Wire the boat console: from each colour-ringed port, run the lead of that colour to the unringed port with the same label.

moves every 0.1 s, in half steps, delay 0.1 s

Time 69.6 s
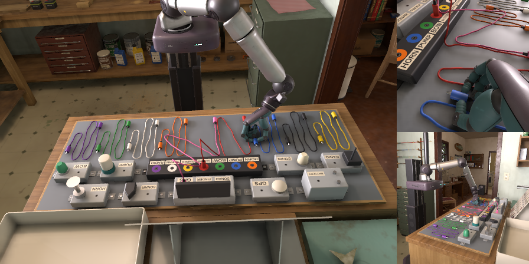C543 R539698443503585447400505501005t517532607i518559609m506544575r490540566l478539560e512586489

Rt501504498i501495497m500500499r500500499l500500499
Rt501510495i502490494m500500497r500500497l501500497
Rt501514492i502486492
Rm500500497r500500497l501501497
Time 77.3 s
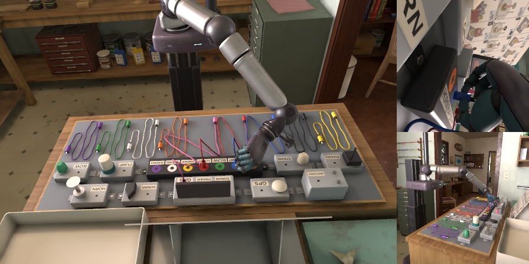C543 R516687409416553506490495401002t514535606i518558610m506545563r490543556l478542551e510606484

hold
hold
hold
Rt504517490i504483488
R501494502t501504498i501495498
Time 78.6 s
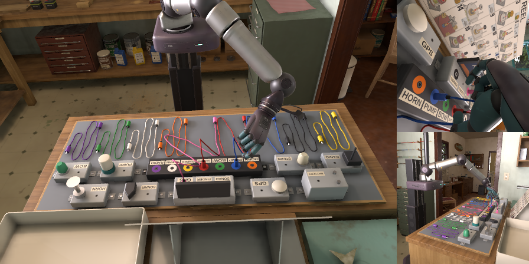C543 R522671412444583503483492402032t515515609i515580610m506543571r490541562l478540555e498580483

R373444574458562457500r500500502l500500502
R361460577454568463500m500500501r500499503
R354476575453570466500m500500501
R349490575453570466500l501500501
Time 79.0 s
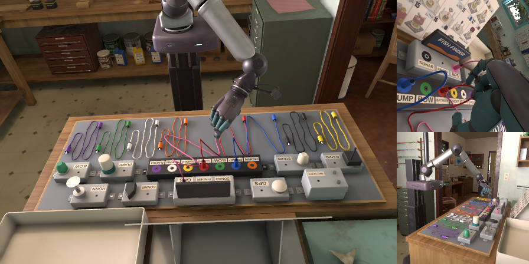C543 R504663423467594495449478416034t515513609i515580610m506544574r490541565l478540558e483559488

R350502572452570464500
R351514570451568462500t501505497i501494497l501499501
R357528567452568459500t502512497i502488497l500499501
R362540565453566457500t502512498
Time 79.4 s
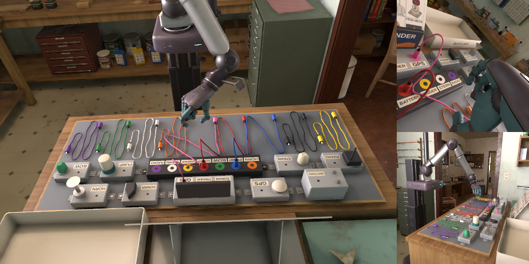C543 R481663433482596479419474448029t516516608i516577609m506543574r490540566l479539559e473550494

R370556562454564452500t501509499
R378572556455562450500t500502500i500499500
R397596548460556452500t500500499i501495498m500500499r500500499l500500499
R417612540466548456500t500497500i500497500m499500500r500500501l501500500
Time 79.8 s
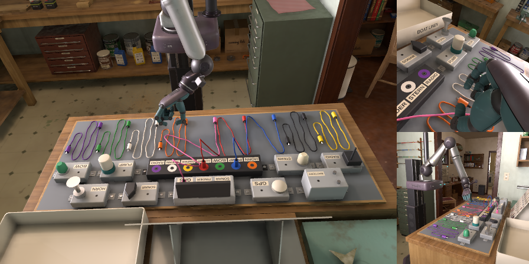C543 R461672442496591458402489485015t517526606i517569607m506543574r490540566l479539559e464549494

R446608527476534469500t500502500m500500501r500500501
R470590517486520482500t501507498i501494498m500500499r500500499l500501500
R489558509t500503500i500500501m501500500r500500499
Rt501505498i501494498m500500499l500500499
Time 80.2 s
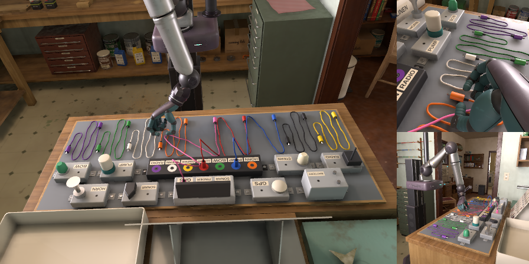C543 R453689445502585447400504504009t517529605i518563606m506543574r490540566l479539559e457560487

Rt500498501i499503501m500500501r500500501l500500501
hold
Rl500500501
hold
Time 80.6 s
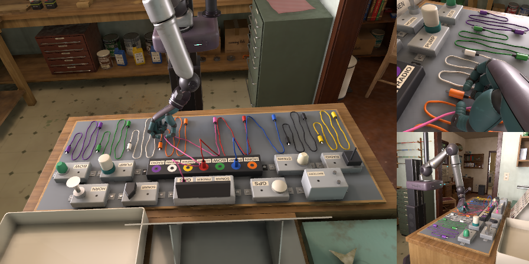C543 R453691446502585447400505504011t518529606i518565607m506543574r490540566l478539560e457564485

R493504499499498498500
R481512491499496498500
R476520489499494498500
R478528490
R487532495
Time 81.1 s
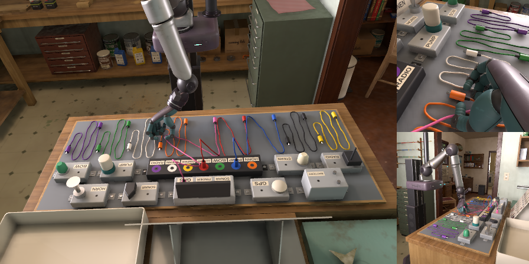C543 R451693444503585447400505503012t517528606i517566607m506543574r490540566l478539560e456565484

R493532499
R496524500
R498514501
hold
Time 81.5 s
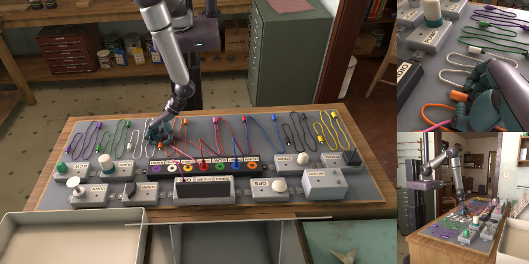C543 R449698443504585447400506502012t517528606i517566607m506543574r490540566l478539560e455569482

Ri500501501
Rt500505500i500496501
hold
hold
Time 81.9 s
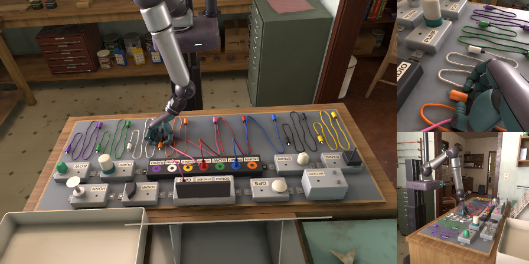C543 R449698444503585447400505502009t518530606i518565607m506543574r490540566l478539560e455570482

Rt500502500i500501500
hold
Rt500498500i500499500
Rt500500499i500496499m500500499r500500499l500500499
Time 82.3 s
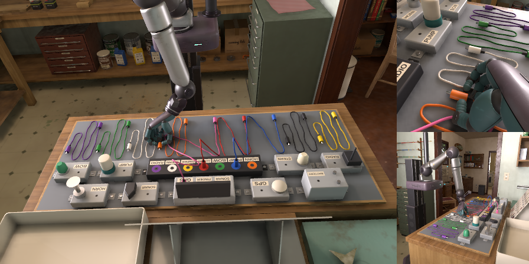C543 R449698443503585447400505502006t518533606i518565607m506543574r490540566l478539560e455570482

Rt500505497i501492497m500500497r500500497l501500497
Rt501511495i502487495
Rt500503501i500497502m500500501r500500501l500500501
Rt500501500i500499501r500500501
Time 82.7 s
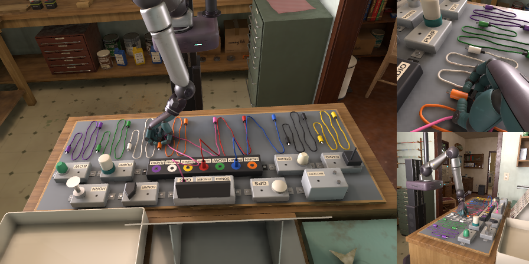C543 R449698444503585447400505502003t518534605i518560606m506543572r490540564l479539557e455570482

Rt500506497i501494497m500500499r500500499l500500499
Rt501512494i502489494m500500497r500500497
Ri502488494
Rm500500497r500500497l501501497
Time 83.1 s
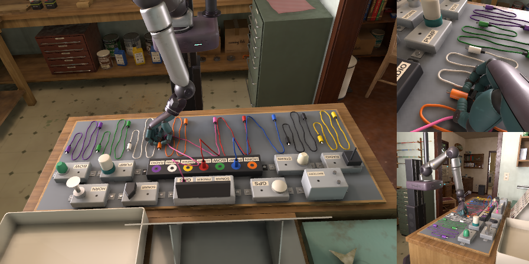C543 R449698444503585447400505502002t518535606i518560607m506543571r490540564l479539557e455570482

Rm500500497r500500497
Rt501513494m500500497
Rm500500497r500500497l500500498
hold
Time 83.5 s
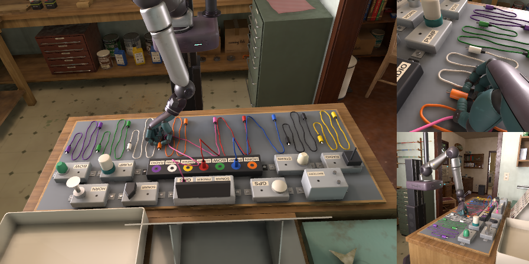C543 R449698443504585447400505502002t518535606i518560607m506543567r490540561l479540555e455570482

Rm500500497r500501497l500500498
hold
hold
R504474500500498500500m500501499r500501498l500501499
R510442498500494500500
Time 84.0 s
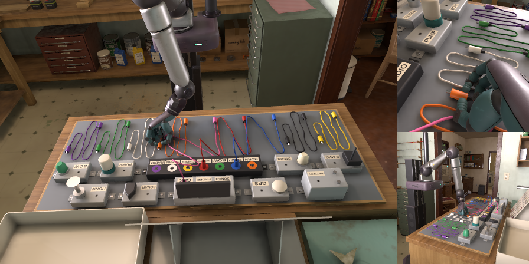C543 R449698443504584447400505502002t518535606i518560608m507543564r490541558l479540552e455570482

R531406487497482503500
R556384478497468508500i503487493m500501499r499501499l500501499
R588382467496454517500
R610390458498446525500
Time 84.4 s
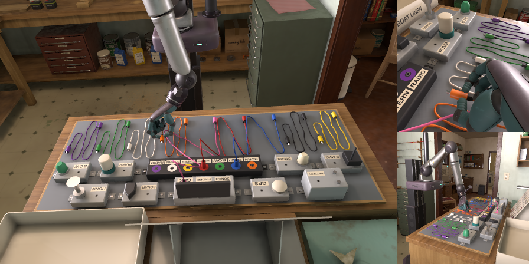C543 R455684441508584447400503491002t518536606i519560608m506545563r490542556l478542551e457560487

R627404450500442537500
R633414446504442544500e576466526
R641424442507446553500e583484517
R645434443512448560500
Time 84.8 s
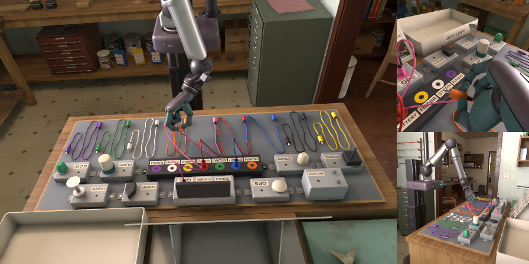C543 R475669433507586450409485460002t517536606i521560608m506545563r490543556l478542551e468550494

R646448445519452566500
R644458445526456572500
R634470447531460574500t503513492
R625480451537464576500
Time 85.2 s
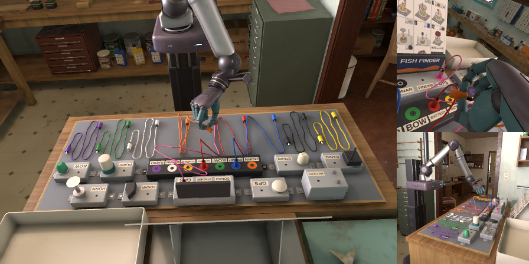C543 R497661423487590459433462436002t517536606i521560608m506545563r490543556l478542551e482550495

R614492456541468576500
R605502460545470574500
R595512462550472572500
R585522466554474571500
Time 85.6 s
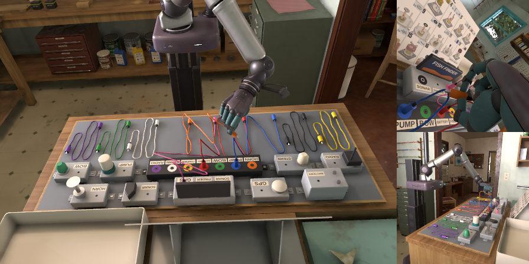C543 R514659416456586475463457417002t517536606i521560608m506545563r490543556l478542551e496560492

R574534469555474568500
R564548473557476567500
R551572476557478563500
R540592481554480555500
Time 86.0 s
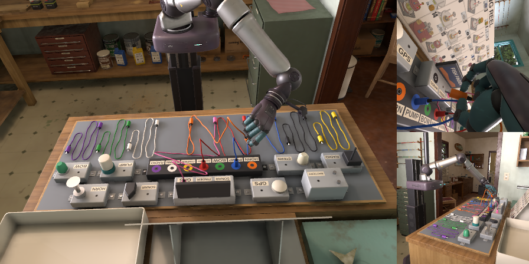C543 R526665411428569492488476404002t517536606i521560608m506545563r490543556l478542551e508576489

R521596489540486537500
R507582495522492521500
R497552499
R496526502
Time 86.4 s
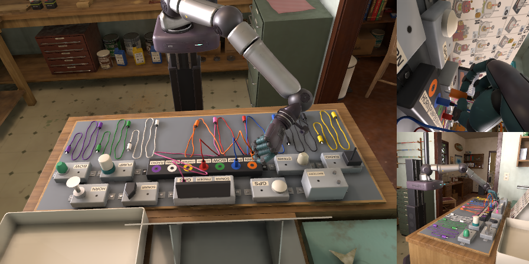C543 R529679410416554500498496400002t517536606i521560608m506545563r490543556l478542551e515599488

hold
Rt504513493
hold
hold
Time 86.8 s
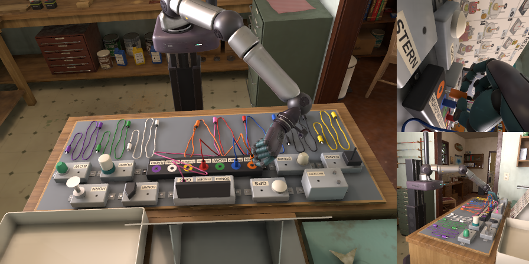C543 R529681410415553499498497400002t518536606i521560608m506545563r490543556l478542551e516603488

hold
hold
hold
R489498500t503515491i500485490
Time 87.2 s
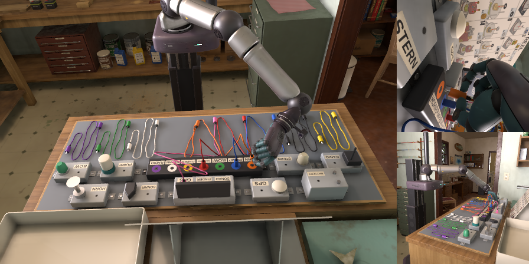C543 R529681409416553499499496400002t519535606i521560608m506545563r490543556l478542551e516603488

R482500499497500499500t503517490i501483489
R481502497t503518489
R487504499
R494508501t503519488
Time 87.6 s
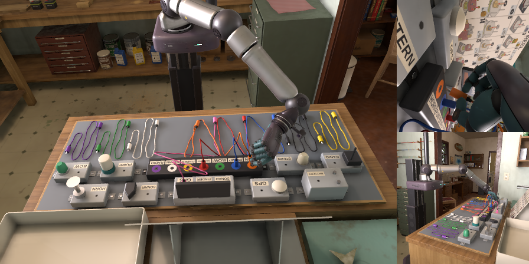C543 R527681409416554499499495400002t519535607i518559608m506545563r490543556l478542551e515602488

R497508503
R497510503
R499508503
R501506502
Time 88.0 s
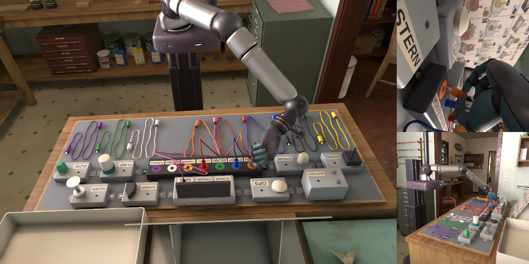C543 R527683409416554499499495400002t520536606i518559608m506545563r490543556l478542551e515603488

R503502503
R509502505
R513502505
R513502505
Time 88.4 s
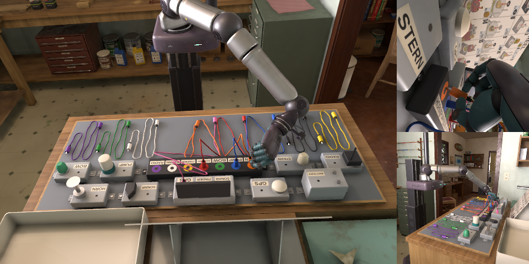C543 R527683409416554499498495400002t520536606i518559608m506545563r490543556l478542551e515605488

R511502506
hold
hold
R502502504t501518489i504483489
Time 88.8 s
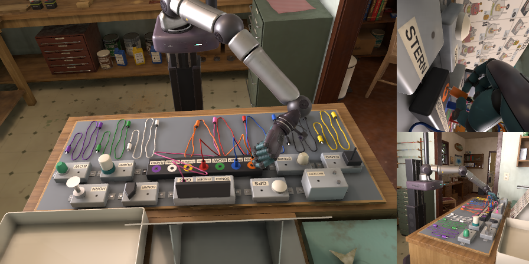C543 R529684409416554499498495400001t519536606i518559608m506545563r490543556l478542551e517606489

hold
hold
hold
hold
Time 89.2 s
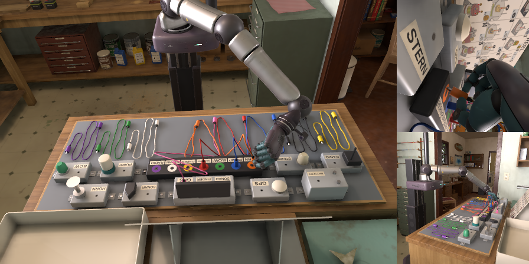C543 R530684409416554499498495400001t518536606i518560608m506545563r490543556l478542551e517607489

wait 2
R497496503
R496492502
R496488502
R496484500
R496486502
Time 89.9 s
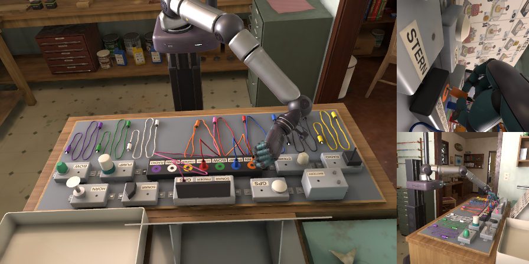C543 R530683409416554499499495400001t519536606i518559608m506545563r490543556l478542551e517606489

R496488502
hold
hold
hold
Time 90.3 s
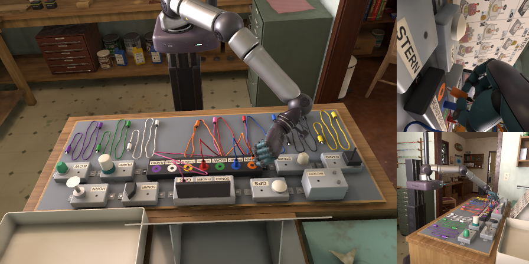C543 R530682409416554499499495400001t519536606i518559608m506545563r490543556l478542551e516604489

hold
hold
hold
hold
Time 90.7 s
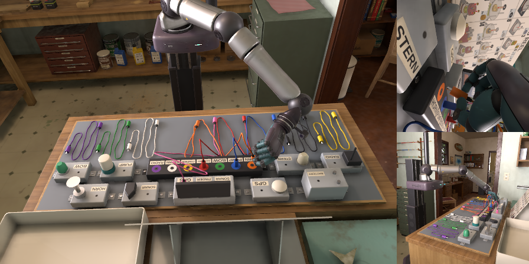C543 R530681409416554499499495400001t519536606i518559608m506545563r490543556l478542551e516604489

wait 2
R491498504506500499500
R486498504513500499500
R479498502517500499500
R479500502517500499500
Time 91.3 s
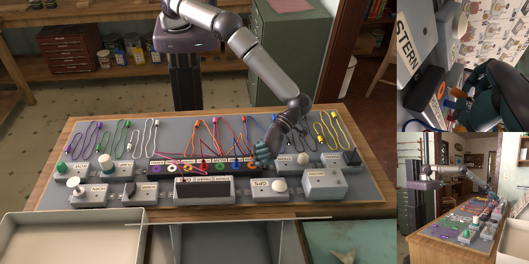C543 R528682409416554501498499400001t519536606i518559608m506545563r490543556l478542551e516604488

R484502503513500499500t500518489
R490504502
R494506502
R497508503
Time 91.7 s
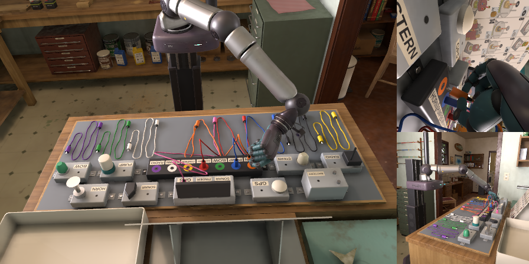C543 R526682409416554505498506400001t518536606i518559608m506545563r490543556l478542551e513603487

R497508503
R499508503
R501506502
R505504502
